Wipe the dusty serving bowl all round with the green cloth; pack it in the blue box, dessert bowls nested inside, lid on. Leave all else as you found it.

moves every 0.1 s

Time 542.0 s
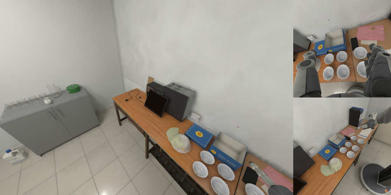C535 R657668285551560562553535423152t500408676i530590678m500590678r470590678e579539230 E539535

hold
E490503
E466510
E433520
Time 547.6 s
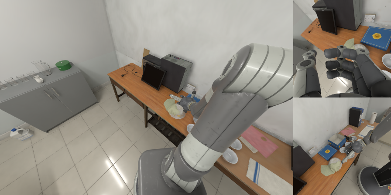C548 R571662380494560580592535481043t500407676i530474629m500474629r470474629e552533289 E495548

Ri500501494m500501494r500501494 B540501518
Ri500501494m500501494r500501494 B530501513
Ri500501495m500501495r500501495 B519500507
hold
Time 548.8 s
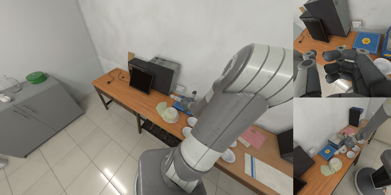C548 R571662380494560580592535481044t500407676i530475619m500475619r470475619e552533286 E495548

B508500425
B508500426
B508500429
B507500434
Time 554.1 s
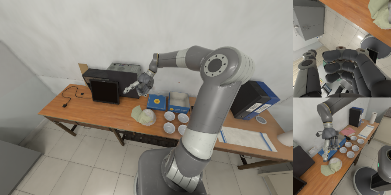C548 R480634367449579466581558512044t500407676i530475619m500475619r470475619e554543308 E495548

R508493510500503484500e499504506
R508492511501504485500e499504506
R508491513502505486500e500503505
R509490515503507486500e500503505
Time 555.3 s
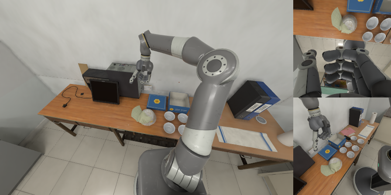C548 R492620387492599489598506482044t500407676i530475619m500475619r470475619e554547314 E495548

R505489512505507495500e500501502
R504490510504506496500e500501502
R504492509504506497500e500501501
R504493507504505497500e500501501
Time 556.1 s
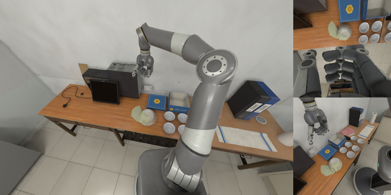C548 R495614395500600500594500467044t500407676i530475619m500475619r470475619e554548315 E495548

hold
hold
hold
R500502500
R500504499e500505500
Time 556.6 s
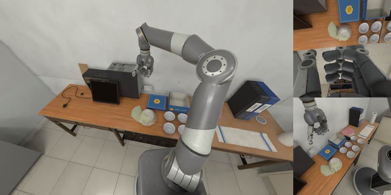C548 R495614395500600500594500467044t500407676i530475619m500475619r470475619e554548315 E495548

R500508500e500509499
R500511500e499512499
R500513500e500514500
R500517500e500517500
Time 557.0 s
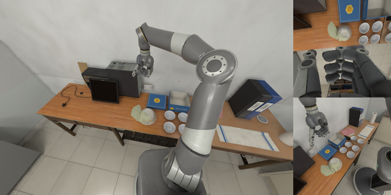C548 R495613395500600500594500467044t500407676i530475619m500475619r470475619e554549315 E495548

R500520500e500519500
R500522500e501521500
R500524500e501521501
R500523500e501520500
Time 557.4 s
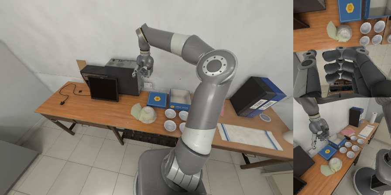C548 R495615395500600500594500467044t500407676i530475619m500475619r470475619e554548316 E495548

R500520500e500519500
R500518500e500519500
R500519500e500519500
R500518500e500519499
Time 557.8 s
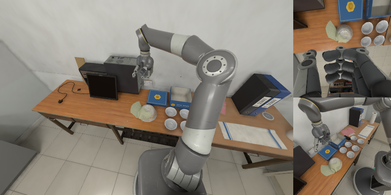C548 R495615395500600500594500467044t500407676i530475619m500475619r470475619e554548316 E495548

R500518500e500520499
R500520499e500520500
R500521500e500520500
R500520500e500520500
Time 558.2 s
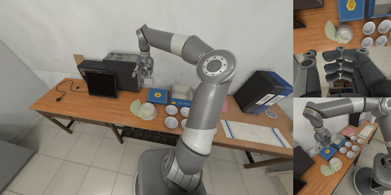C548 R495615395500600500594500467044t500407676i530475619m500475619r470475619e554548316 E495548

R500520500e500520500
R501520500e500520500
R500519500e500520500
R500519500e500520500
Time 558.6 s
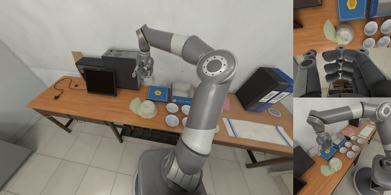C548 R495615395500600500594500467044t500407676i530475619m500475619r470475619e554548316 E495548

R500519500e500520500
R500520500e500520500
R500520500e500520500
R500520500e500520500
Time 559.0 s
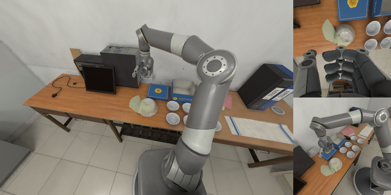C548 R495615395500600500594500467044t500407676i530475619m500475619r470475619e554548316 E495548

R500519500e500520500
R500519500e500520500
R500521500e500520500
R500520500e500520500
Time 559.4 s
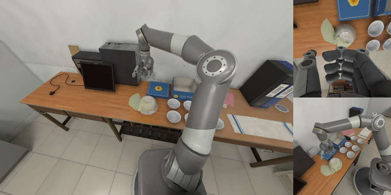C548 R495615395500600500594500467044t500407676i530475619m500475619r470475619e554548316 E495548

R500519499e500520499
R500520499e500520499
R500521500e500520500
R500520500e500520500
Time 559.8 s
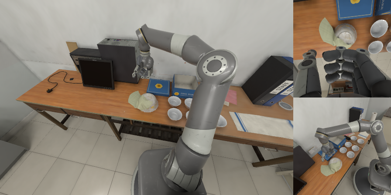C548 R495615395500600500594500467044t500407676i530475619m500475619r470475619e554548316 E495548

R500519500e500520500
R501519500e500520500
R500520500e500520500
R500521500e500520500
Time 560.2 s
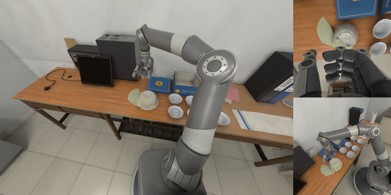C548 R495615395500600500594500467044t500407676i530475619m500475619r470475619e554548315 E495548

R500519500e500520500
R500519500e500520500
R500520500e500520500
R500520500e500520500
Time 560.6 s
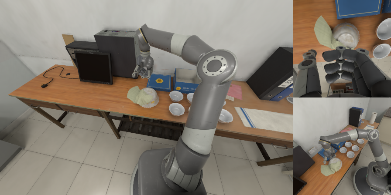C548 R495615395500600500594500467044t500407676i530475619m500475619r470475619e554549316 E495548

R500520500e500520500
R500520500e500520500
R500518500e500520500
R500515500e499519499
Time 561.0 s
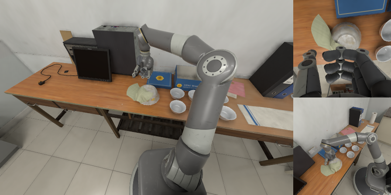C548 R495615395500600500594500467044t500407676i530475619m500475619r470475619e554548316 E495548

R500512500e499517499
R500509500e499512500
R500506500e500507500
R500504499
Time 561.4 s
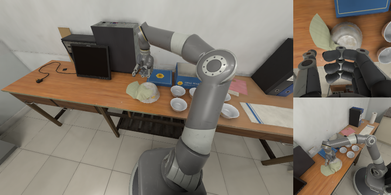C548 R495613395500600500594500467044t500407676i530475619m500475619r470475619e554548315 E495548

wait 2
R500500500
hold
R500501500
R498511496501500502500
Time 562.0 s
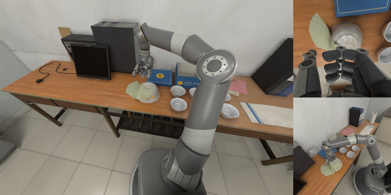C548 R495614394500600500594500467044t500407676i530475619m500475619r470475619e554548315 E495548

R496523490501500504500
R494534485502500505500e520502494
R492543482502500506500e524505495
R493543486502500505500e520507500
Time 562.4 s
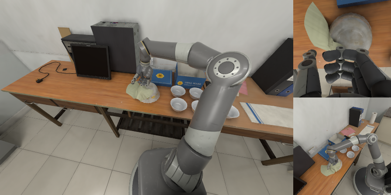C548 R492630388492600503594508467044t500407676i530475619m500475619r470475619e561549313 E495548

R496537493501500504500
R504528500501500503500
R513518505501500504500
R519508509502500505500
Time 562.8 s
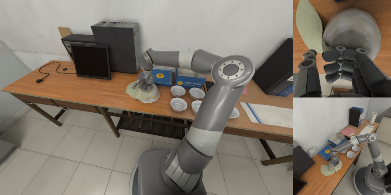C548 R494640388487599505593514467044t500407676i530474618m500474618r470475619e568552314 E495548

R524503512502500506500e524509495
R526503513502500506500i500501502m500501503e526511495
R526504513502500506500i500501503r500501502
R521505509i500501505m500501504r500501504
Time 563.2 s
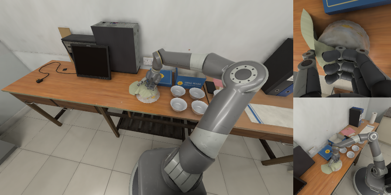C548 R503640393479598508592522468045t500406675i530474618m500474618r470474617e577555312 E495548

R516507505499500499500i500502505r500501503
R511508502498501497500i500502505m500501502r500501502
R507509501i500503504m500501501r500501501
Rm500502501
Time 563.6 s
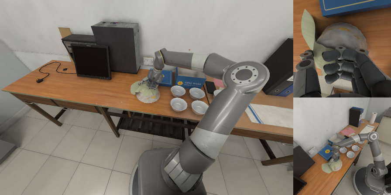C548 R506640395479598508592522468050t500401673i530474619m500474618r470474618e578555311 E495548

R506508501
Ri500504504m500501501
hold
hold
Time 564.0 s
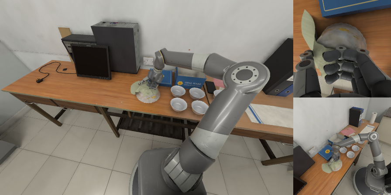C548 R507640395479598508592522468051t500400672i530475618m500474618r470474618e579556311 E495548

R505509502499492499500
R505509503499481500500e507515512
R502509504499470500500e505520519
R499509506499462499500e497521526
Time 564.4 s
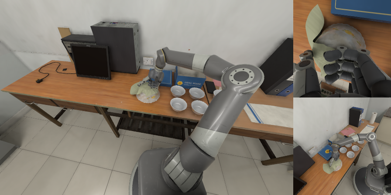C548 R507640397475597502597525500052t500400672i530477620m500475618r470474617e581560315 E495548

R496509506499459497500e489519529
R495509506499458497500e483517528
R495509505499458497500e479514526
R495509505500458497500e477511524
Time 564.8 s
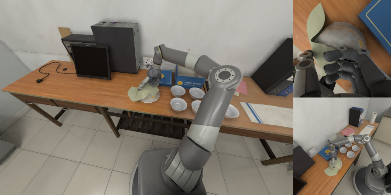C548 R505640399479597488579524557051t500400672i530477619m500475618r470474618e576567325 E495548

R494509505500457497500i500497500e474509522
R494509505500457497500i500494499e472508521
R494509505500456497500i500493499r500502504e472506518
R494509504501456498500m500501503r500503506e472503514
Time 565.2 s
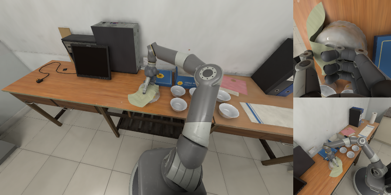C548 R502640400492597478529524593051t500400672i530471619m500474617r470474617e565570334 E495548

R494509504501456498500i500501500m500501505r500504508e475502510
R494508504502456498500i500504501m500502507r500505510e477501508
R493509503501456499500m500501502r500501502e480499505
R493509502501456500500i500503501e484498503
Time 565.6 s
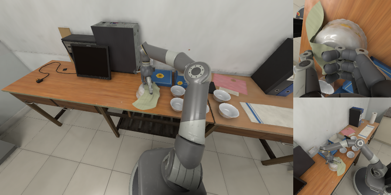C548 R499640400507597478467523591051t500400672i530473619m500474618r470474618e554569337 E495548

R492509501501456500500m500502501r500502501e488497501
R491509500502456500500i500502501m500503503r500503503e492496499
R490508499502455500500i500502502m500504505r500504505e496494497
R490508497501455500500i500503503m500504506r500504507e500494495
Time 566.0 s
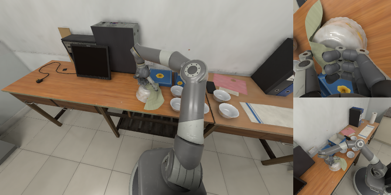C548 R496640399520597488418523552053t500399671i530475618m500475618r470475618e549567336 E495548

R491509495501456501500e504493494
R491509494500456501500e509494493
R492509492500456501500i500498501m500499501r500499500e512494493
R492509491500456501500m500498501r500497499e516494491
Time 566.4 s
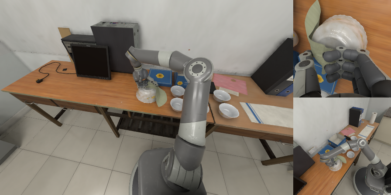C548 R494640397524597502403524491052t500399671i530475618m500475618r470475619e551562332 E495548

R494509489500456502500i500496502m500497502r500496498e520496490
R495509488499456502500i500498504m500498504r500499500e524497489
R497508486499457502500i500500505m500501505r500501500e526498489
R498508486499457502500i500504506m500504507e530500489
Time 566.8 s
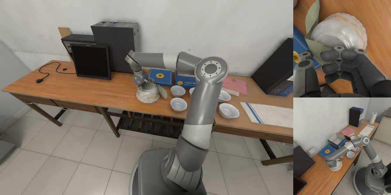C548 R492640393519597515424524440050t500398671i530471619m500471618r470473619e559559326 E495548

R501508485499456502500e533503489
R503508485498456502500e535506489
R507509486498457501500e537509489
R509509487498458501500e538513489
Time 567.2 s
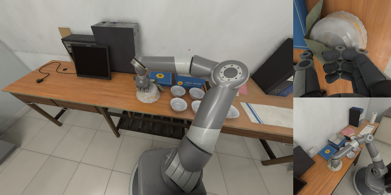C548 R493640388505597524485525404050t500399672i530473620m500472620r470474619e572559321 E495548

R510509488498464501500i500503498m500503499e533515492
R509509491497473501500i500504497m500505498
R506509494497484501500i500504498m500506500
R503508496497494501500m500506503
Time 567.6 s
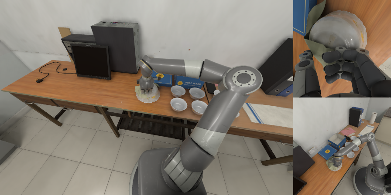C548 R496640385496597525518525405054t500399671i530476615m500476615r470474619e582563317 E495548

Ri500502505m500504506
Ri500501507m500502508
hold
R500509499497506500500
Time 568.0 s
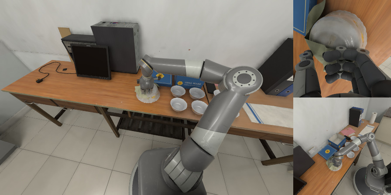C548 R496640385496597524517525405054t500399672i530475618m500476618r470474619e582563317 E495548

R498510501497516500500
R495510504497527500500
R493510507497537500500i500499501m500497501e473496515
R493510509497542500500i500498501m500495501e470499518
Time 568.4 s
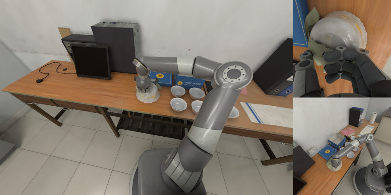C548 R493640388506597524476524406052t500399672i530475618m500475618r470474619e574560320 E495548

R494510510497543500500i500497502m500495500e469500518
R496509510498543501500i500499504m500497502e471502517
R498509510498544501500i500501506m500501503e474504516
R500509510498544501500i500505507m500504503e476507516
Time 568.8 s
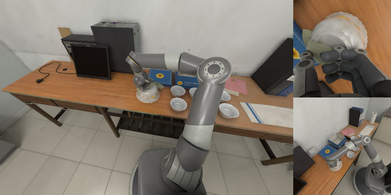C548 R492640393518597516424524439049t500399671i530471618m500471618r470474619e561559326 E495548

R500509510498543501500e480510516
R501509509498543502500e484512516
R502509509499543502500e487512515
R503509508499543501500e490513513
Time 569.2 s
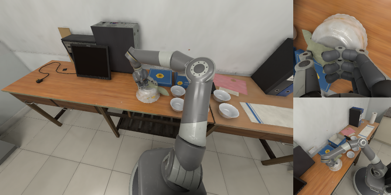C548 R493640397523597503404523488051t500399671i530473619m500473618r470474619e552562331 E495548

R504509507499543501500e493513512
R504509507500543502500e498513511
R505509506501543502500i500502500m500502501e503512509
R506510505500543501500m500501501r500501501e506512508
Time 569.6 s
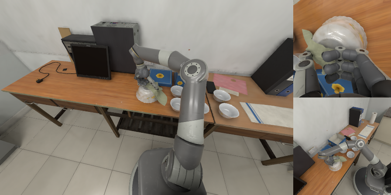C548 R496640400519597487420523555052t500398671i530474618m500474617r470474618e549566335 E495548

R506509505500543501500i500503501r500501502e509512507
R507509505501543501500i500503503m500501503r500502504e514511505
R508509504501543501500i500503505m500502505r500502505e518510502
R508509503501543501500i500503507m500503506r500503506e522508500
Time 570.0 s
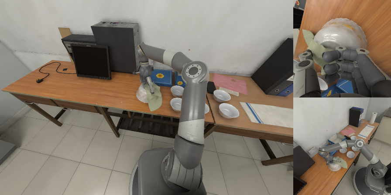C548 R499640400510597479461523589052t500399671i530475617m500474618r470474618e552569337 E495548

R509509503501542501500e525507498
R509510502501542501500e527506496
R509510501501543501500e529504493
R510510501501543500500e530502490
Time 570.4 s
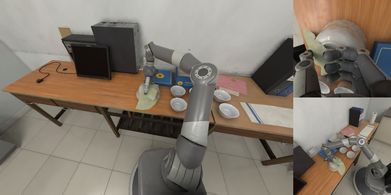C548 R502640400495597477522523595052t500400672i530475619m500475620r470475620e561570335 E495548

R510511500501543500500i500499499m500500499r500499499e530501488
R510511499501543500500i500498499e530499485
R510510499501543500500i500498499m500499499r500498498e529496482
R510509498501542499500i500499501m500500501r500499500e526493480
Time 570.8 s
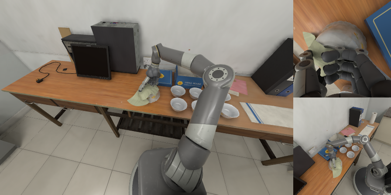C548 R504640399482597484574523563051t500399672i530473617m500474617r470474617e572568329 E495548

R509509497501542499500i500501503m500501504r500500503e523491478
R509508496501543499500i500503505m500503507r500502505e519488476
R509508494501543499500e514484474
R508509493500543499500i500502501m500502502r500502501e509482474
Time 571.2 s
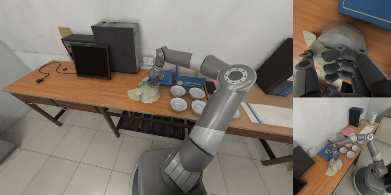C548 R507640397477597500597523499051t500399672i530474619m500474618r470474618e579562318 E495548

R507509492500543499500i500502501m500502502r500502501e503480475
R505509491500542499500i500502502m500503503e496477474
R504509489499542499500i500502503m500503505r500502504e489475475
R502509489499536498500i500502504m500504507r500502506e485478480
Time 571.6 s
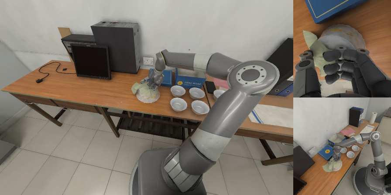C548 R508640394479597512582524448051t500400672i530475619m500474617r470474617e578552307 E495548

R501509491499527498500i500501503m500504508r500502507e485483486
R501509494499516498500e490490493
Re495496499
Ri500498497m500499500r500501499
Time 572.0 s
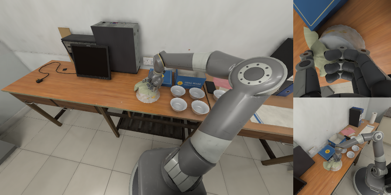C548 R508640392484597518566524429051t500400672i530476622m500475619r470474620e575548302 E495548

R501510497499501499500
Rr500501499
hold
Rm500502504r500501504
Rm500503505r500501506
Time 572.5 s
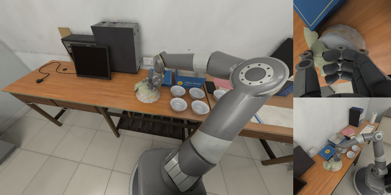C548 R508640392483597518565525428050t500400672i530474619m500473617r470474617e575547302 E495548

R501509500498494497500
R502509502498485497500
R502509504499473498500m500501501r500501501
R502509507499463498500m500501502e514525524
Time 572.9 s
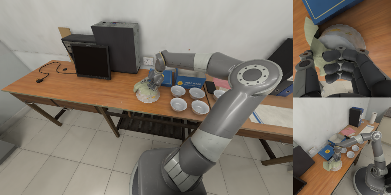C548 R508640394479597513583524450051t500400672i530474619m500474618r470474618e578551305 E495548

R500509508499459498500r500502501e511528529
R499509508499458498500m500502503r500503503e504526530
R498509508499457498500i500501500m500502505r500503505e497523530
R498509508500457497500i500501501m500503506r500503507e491520529
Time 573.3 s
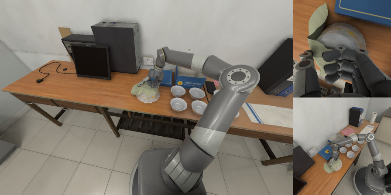C548 R507640397476597498597524509051t500400672i530475618m500474618r470475618e581562317 E495548

R497510507500457497500e486518527
R497510507500457498500m500501500r500500501e483516526
R496510507500458498500e480513524
R496510506501458498500i500499500m500499500r500499501e477510522
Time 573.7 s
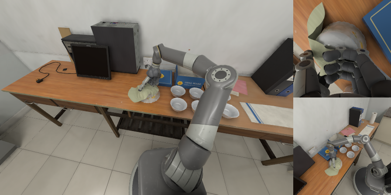C548 R504640399481597485573524564052t500400672i530475618m500475617r470474617e574568327 E495548

R495510506501457498500r500500503e475508519
R495509505501457498500i500499502m500500504r500501505e474506517
R494509505501457498500m500502505r500503506e475504514
R494509504502457498500e475503512
